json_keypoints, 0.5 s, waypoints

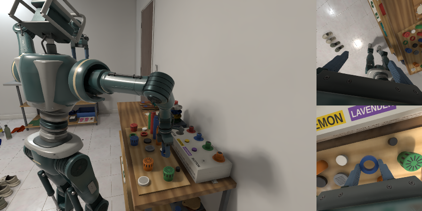R 252 -486 69, 5 -6 -100, -73 -68 0, 48. L 353 221 504, 0 0 -100, 0 -100 0, 110. Base. Camera -439 -755 583, 86 40 -32, 44 -90 5
{"right": {"points": [246.1, -478.6, 188.6, 277.3, -462.6, 69.0, 227.6, -508.6, 69.0]}, "left": {"points": [352.4, 221.1, 623.8, 352.5, 155.9, 503.9, 352.5, 285.9, 503.8]}, "base": [0.0, 0.0, 0.000]}

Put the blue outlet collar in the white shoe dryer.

{"right": {"points": [399.0, -568.0, 258.7, 426.0, -555.1, 139.0, 384.0, -593.9, 139.0]}, "left": {"points": [352.9, 220.8, 623.8, 353.0, 155.7, 503.8, 353.0, 285.7, 503.7]}}
